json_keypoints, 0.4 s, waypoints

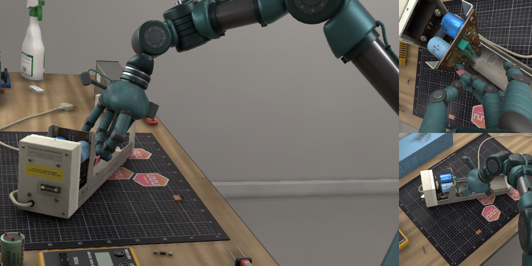R 256 -660 86, 47 -6 -88, -58 -77 -26, 0, tips 0 -3 142, 35 79 144, 12 -3 143, -12 3 145, -35 79 144. Camera 1244 1 521, -86 -40 -30, -45 89 11
{"arm": {"points": [199.6, -652.4, 192.0, 262.1, -652.1, 89.1, 250.4, -667.5, 83.9], "thumb": [0.0, -3.2, 142.1], "index": [34.5, 79.0, 144.5], "middle": [11.5, -2.6, 143.1], "ring": [-11.5, 3.2, 145.3], "little": [-34.5, 79.0, 144.5]}}

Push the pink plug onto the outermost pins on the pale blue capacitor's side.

{"arm": {"points": [195.9, -653.5, 194.5, 258.5, -653.2, 91.6, 246.8, -668.6, 86.4], "thumb": [0.0, 0.9, 140.1], "index": [34.5, 77.9, 144.5], "middle": [11.5, -1.2, 143.8], "ring": [-11.5, -2.0, 143.5], "little": [-34.5, 77.9, 144.5]}}
